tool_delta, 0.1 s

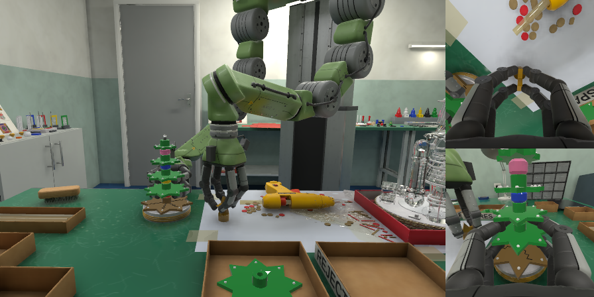R -132 208 618, 5 0 -100, -100 0 -5, 22, tips 18 -19 147, 18 19 147, -18 20 147, -18 -19 147. L 3 229 576, 0 100 0, 76 0 -65, 5, tips 18 11 147, 18 -10 147, -18 -11 146, -18 10 147. Base. Camera 270, 0 18 98, 100 -1 0

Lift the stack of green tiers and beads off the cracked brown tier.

R500500500500500500496t500501500i500499500m500494500r500506500 L500500500500500500502t500502500i500499500m500499500r500502500 B500500500
